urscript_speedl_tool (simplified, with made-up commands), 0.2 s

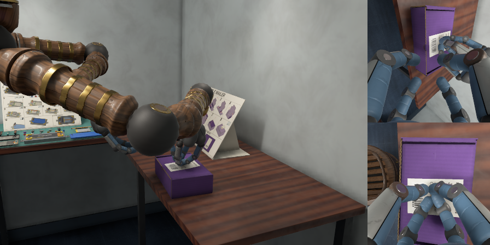R -12 444 1164, -24 91 34, 86 37 -35, 9, tips 0 -13 179, 13 -1 180, 5 16 181, -11 12 178. L -164 359 1111, 67 71 22, 25 -50 83, 50, tips 0 35 179, 34 0 179, 0 -35 179, -35 0 179. Base. Camera 538, 0 25 97, 100 -1 0

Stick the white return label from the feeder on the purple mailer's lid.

right: speedl(in_tool([-0.045, -0.046, 0.007, 0.00, 0.00, 0.00]), a=5)
right: rq_move(230)
right: set_thumb([0.000, 0.000, 0.000])
right: set_index([0.000, 0.000, 0.000])
right: set_middle([-0.013, -0.007, -0.006])
right: set_ring([-0.001, -0.016, 0.000])
left: speedl(in_tool([0.000, -0.002, -0.001, 0.00, 0.00, 0.00]), a=5)
left: rq_move(189)
left: set_thumb([0.000, 0.000, 0.000])
left: set_index([0.000, 0.000, 0.000])
left: set_middle([0.000, 0.000, 0.000])
left: set_ring([0.000, 0.000, 0.000])
set_base([0.000, 0.000, 0.00])
